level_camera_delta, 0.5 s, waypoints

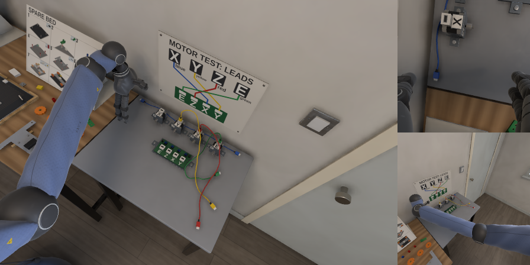R -173 744 613, 13 99 8, -39 13 -91, 152, tips 0 -92 176, 15 91 178, -15 91 178. Base. Camera 838, 12 83 54, 99 -15 0

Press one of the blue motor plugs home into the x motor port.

R480530513483512519500t500501501i500500500m500500500 B500500500
